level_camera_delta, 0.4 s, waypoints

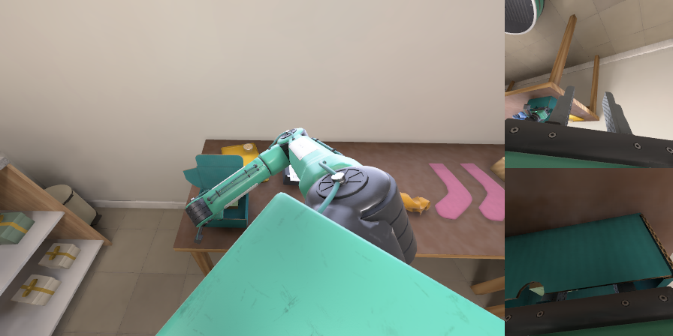R -161 715 422, 1 86 50, -100 0 2, 50. L -692 511 47, 34 82 46, -80 0 61, 40. Base. Head -52 46. Camera 740, 0 72 69, 100 0 0

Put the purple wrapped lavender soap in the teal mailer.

R500499500500500500512 L500500500 B500500500
